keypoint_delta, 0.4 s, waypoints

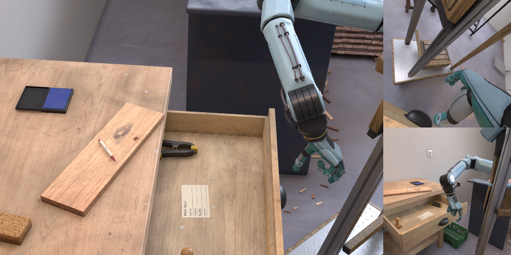R 352 1112 1211, -26 97 2, 96 26 -6, 80, tips 15 -1 124, 24 94 125, 7 94 125, -10 40 66, -22 39 60. Camera 1249, 2 63 78, 100 -3 0

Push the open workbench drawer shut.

R517585500500500499500499499t500500500i500500500m500500500r500500500l501500499
